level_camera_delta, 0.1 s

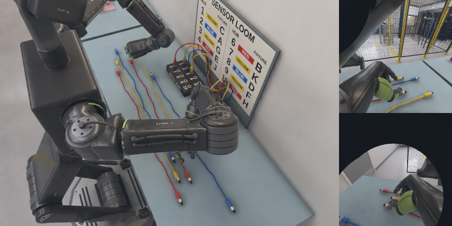R 63 797 418, 20 74 -64, -92 -8 -38, 12, tips 15 28 124, 15 66 125, 7 43 74, -10 40 66, -22 40 59. L -178 797 994, -34 74 58, 91 9 41, 12, tips 15 -28 124, 15 -66 126, 6 -43 74, -10 -40 66, -21 -39 60. Base. Camera 896, 0 79 61, 100 0 0

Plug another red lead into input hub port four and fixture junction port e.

R501525500500500500499t500500500i500500500m499500500r500500500l501500499 L501525498500500500501t500500500i500500500m500500500r500500500l500500500 B500500500
